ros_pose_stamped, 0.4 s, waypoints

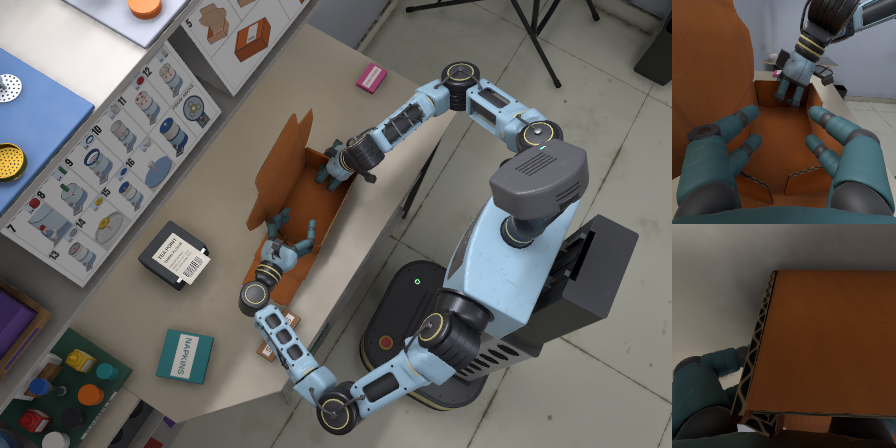R 503 -81 18, 43 -2 -90, -6 100 -5, 10, tips 19 -14 106, 19 12 105, -19 9 106, -19 -15 106. L 481 107 94, 5 -98 -18, -100 -5 1, 51, tips 19 33 131, 19 -34 132, -19 -33 131, -19 33 131. Base. Camera 225 529 1491, 12 -31 -94, -88 -48 5
right_pose: {position: {x: 0.5029, y: -0.0814, z: 0.0183}, orientation: {x: -0.035, y: 0.975, z: -0.017, w: 0.220}}
right_gripper: {position: 0.0101}
right_thumb: {thumb_x: 0.0186, thumb_y: -0.0141, thumb_z: 0.1062}
right_index: {index_x: 0.0186, index_y: 0.0122, index_z: 0.1047}
right_middle: {middle_x: -0.0186, middle_y: 0.0090, middle_z: 0.1055}
right_ring: {ring_x: -0.0186, ring_y: -0.0145, ring_z: 0.1060}
left_pose: {position: {x: 0.4812, y: 0.1067, z: 0.0937}, orientation: {x: 0.560, y: -0.524, z: 0.463, w: 0.445}}
left_gripper: {position: 0.0509}
left_thumb: {thumb_x: 0.0186, thumb_y: 0.0333, thumb_z: 0.1308}
left_index: {index_x: 0.0186, index_y: -0.0338, index_z: 0.1316}
left_middle: {middle_x: -0.0186, middle_y: -0.0335, middle_z: 0.1315}
left_ring: {ring_x: -0.0186, ring_y: 0.0328, ring_z: 0.1311}
base: {forward: 0.0000, left: 0.0000, turn_left: 0.000}

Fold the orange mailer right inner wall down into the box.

right_pose: {position: {x: 0.5030, y: -0.0788, z: 0.0209}, orientation: {x: -0.044, y: 0.975, z: 0.039, w: 0.216}}
right_gripper: {position: 0.0000}
right_thumb: {thumb_x: 0.0186, thumb_y: -0.0048, thumb_z: 0.1009}
right_index: {index_x: 0.0186, index_y: 0.0017, index_z: 0.0996}
right_middle: {middle_x: -0.0186, middle_y: -0.0047, middle_z: 0.0976}
right_ring: {ring_x: -0.0186, ring_y: -0.0014, ring_z: 0.0975}
left_pose: {position: {x: 0.4813, y: 0.1063, z: 0.0916}, orientation: {x: 0.559, y: -0.523, z: 0.463, w: 0.447}}
left_gripper: {position: 0.0506}
left_thumb: {thumb_x: 0.0185, thumb_y: 0.0336, thumb_z: 0.1310}
left_index: {index_x: 0.0186, index_y: -0.0334, index_z: 0.1316}
left_middle: {middle_x: -0.0186, middle_y: -0.0323, middle_z: 0.1311}
left_ring: {ring_x: -0.0186, ring_y: 0.0318, ring_z: 0.1311}
base: {forward: 0.0001, left: -0.0004, turn_left: 0.000}
